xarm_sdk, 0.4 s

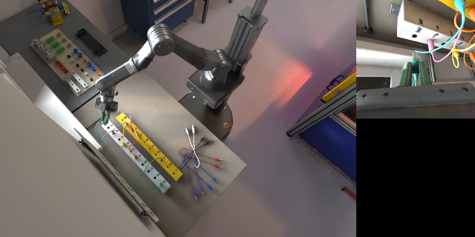R 721 -225 157, 61 35 -71, -50 87 0, 14. Base. Camera 808 355 1302, -31 -25 -92, -71 71 5
arm.set_servo_cartesian([721.4, -224.6, 156.6, 179.8, 45.1, -150.3])
arm.set_gripper_position(109)
base.move(0.0, 0.0, 0.0)

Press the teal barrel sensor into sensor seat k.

arm.set_servo_cartesian([719.2, -223.0, 120.0, 179.7, 45.1, -150.3])
arm.set_gripper_position(0)
base.move(-0.1, 0.1, 0.0)
